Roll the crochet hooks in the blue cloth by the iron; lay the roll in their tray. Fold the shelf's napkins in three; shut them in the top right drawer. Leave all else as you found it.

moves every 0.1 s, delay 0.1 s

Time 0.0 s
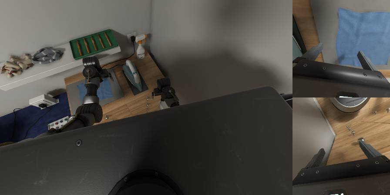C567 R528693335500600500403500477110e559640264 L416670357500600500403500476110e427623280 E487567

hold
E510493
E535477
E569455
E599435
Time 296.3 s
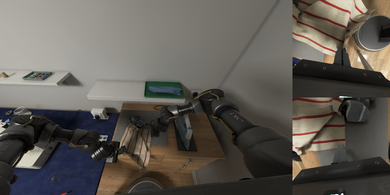C545 R508682341476593529506472596000e578584329 L457685302528593523494526404002e380591297 E495545

R492486522509498504525
R491485523510498505500
R491485522510498505506
R492488519509498505500
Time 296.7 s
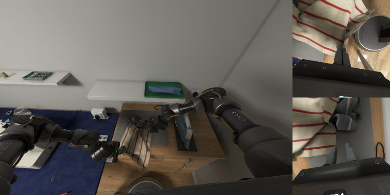C545 R504676350470587540505460592033e580582329 L457685302528593523494526404002e380591297 E495545

R494490514507498504500
R497495508
hold
hold
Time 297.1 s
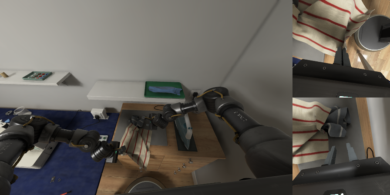C545 R502673355465582546505453588033e582582329 L457685302528593523494526404002e380591297 E495545

hold
hold
R494500505502500501500
R488500510503499501500
R481501516504499502500
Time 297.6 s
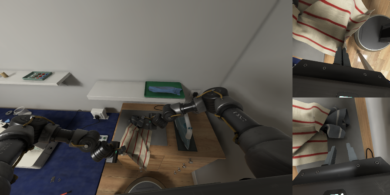C545 R499673357464581547505451587033e580583329 L457685302528593523494526404002e379591297 E495545

R477501520505499502500
R475501521506498503500
R475501522507498503500
R476502522507498503500
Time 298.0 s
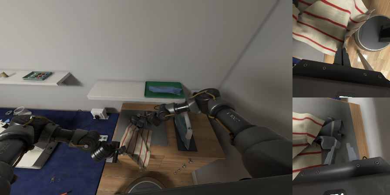C545 R490674366460575553505445583033e572585329 L457685302528593523494526404002e380591297 E495545

R476501520506498503500
R480500517505498502500
R486500512504499501500
R493500506
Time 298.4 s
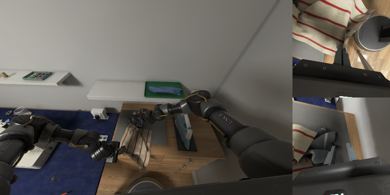C545 R482674373457570557505439579033e565587329 L457685302528593523494526404002e380591297 E495545

R498500502
hold
hold
hold
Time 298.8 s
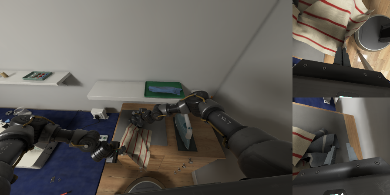C545 R480674374457570557505438579033e563588328 L457685302528593523494526404002e380591297 E495545

R493501501498500501505
R486502502495500501511
R481504502493500500500
R481506502493500500500
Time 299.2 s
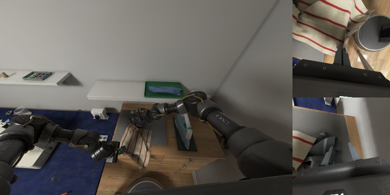C545 R477675374456572554505442581044e561588328 L457685302528593523494526404002e380591297 E495545

R484513501493500500500
R487518501494500501500
R492520500496500500500
R496518500497500500500
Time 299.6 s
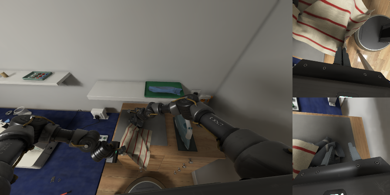C545 R470682375456577547506450587044e550593325 L457685302528593523494526404002e380591297 E495545

R498511499
hold
hold
hold
